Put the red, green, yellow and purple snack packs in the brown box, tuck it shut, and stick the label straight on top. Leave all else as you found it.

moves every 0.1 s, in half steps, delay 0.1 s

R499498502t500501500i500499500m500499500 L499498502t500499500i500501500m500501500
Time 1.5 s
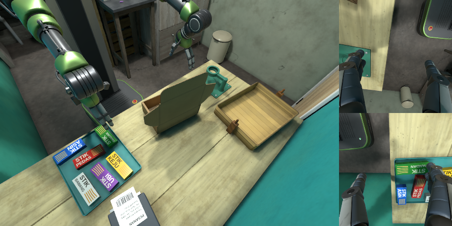C555 R434633338500600500572500431126t500425646i512574647m488574647e393546386 L522633430500600500427500569126t500575645i512426647m488426647e475546471

R506494497497506496500t500509500i500491500m500491500 L502492496493498496500t500491500i500509500m500509500
R518488487492518494500t500512500i500488500m500488500 L507480490481496490500t500488500i500512500m500512500
R530482478490530490500t500511500i500489500m500489500 L515468485468496483500t500489500i500511500m500511500
R536478474489536487500t500510499i500490499m500490499 L518456483461494479500t500489500i500511500m500511500
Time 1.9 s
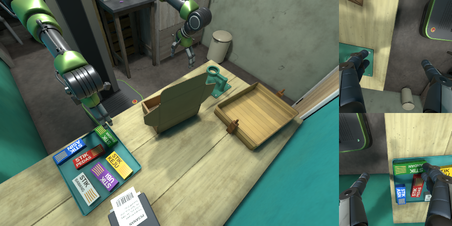C555 R436633337502600498569497427112t500435646i512563647m488563647e393546386 L523632428503600494427506568112t500565646i512436647m488436647e473547472

R542474472487540486500t500511500i500489500m500489500 L519444481458494480500t500489500i500511500m500511500
R543474471487542486500t500511500i500489500m500489500 L520434479456492481500t500489500i500511500m500511500
R543472471490544485500t500512500i500488500m500488500 L519422476455492483500t500489500i500511500m500511500
R542472472491544484500t500511500i500489500m500489500 L519408476454492484500t500489500i500511500m500511500
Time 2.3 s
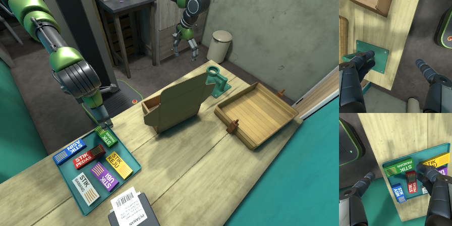C555 R442629332507599491553488416090t500446646i512553647m488553647e394545385 L527624425513596475426527562090t500554646i512447647m488447647e465553481

R541468474492544485500t500511500i500489500m500489500 L519396476455492487500t500489500i500511500m500511500
R538466475494544486500t500511500i500488500m500488500 L521386477455492487500t500489500i500511500m500511500
R537464477496544486500t500511500i500489500m500489500 L521380477454492489500t500489500i500512500m500512500
R536464479499544486500t500505499i500496499m500496499 L522378476452492488500t500488500i500512500m500512500
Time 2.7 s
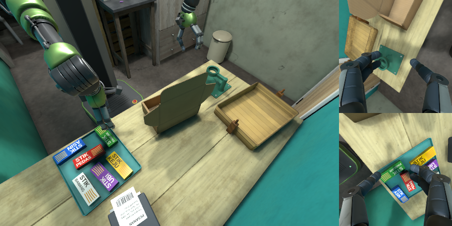C555 R450624327512598483526481405059t500461646i512537647m488537647e394545384 L531606420524583450427549547061t500539646i512462647m488462647e460557488

R535462480501544485500t500503500i500497500m500497500 L519376476451492490500t500488500i500512500m500512500
R534462484503544486500t500505499i500496499m500496499 L520376475451492490500t500488500i500512500m500512500
R534460484506544485500t500511498i500491499m500491499 L519380476456492490500t500495499i500504499m500504499
R533460488508544486500t500503500i500498500m500498500 L518390478457494491500t500496500i500504500m500504500
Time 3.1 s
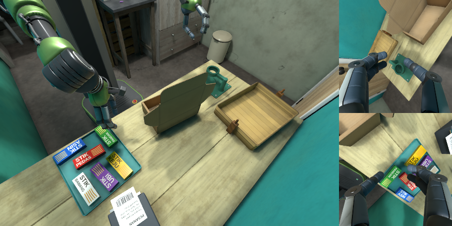C555 R456618324515597480500480402047t500467645i512532646m488532646e394544383 L535585415532565431429564528033t500525646i512475647m488475647e458558492

R533456488510544485500t500498501 L514410482465494493500t500495498i500504499m500504499
R532456492512542486500i500503501m500503501 L508438489476496494500t500489497i500509498m500509498
R532454492512542486500 L504462493486498497500t500497499i500502499m500502499
R531454494514542487500 L501482498t500494499i500505499m500505499
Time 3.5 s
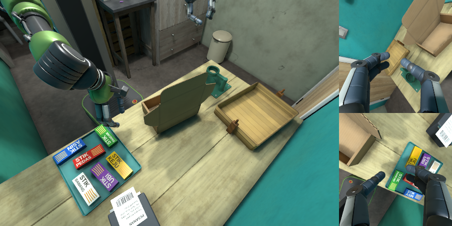C555 R462611322518597482474487404045t500468646i512531647m488531647e394543382 L538571412536551422431571514019t500518644i512481646m488481646e458558493

R530456495514538487500 Lt500505502i500497501m500497501
R524462497513532489500
R517472498509522491500
R509484500506512494500
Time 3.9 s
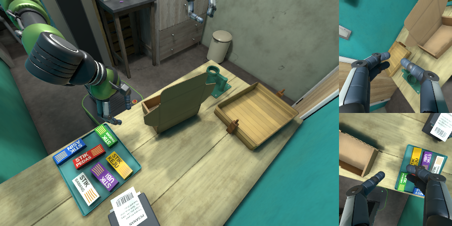C555 R467605321521597485454496411046t500468646i512531647m488531647e394543381 L538570411537549421431571512024t500521645i512480646m488480646e458558493

hold
R499496502501502498500
hold
hold
hold
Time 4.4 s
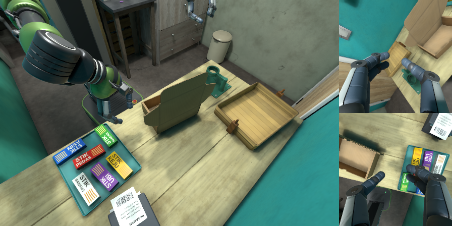C555 R468603321522597486451499413046t500468646i512531647m488531647e394543381 L538570411536549421431571512026t500522646i512479646m488479646e458558493

hold
R496498503
L496496503
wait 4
B504502496
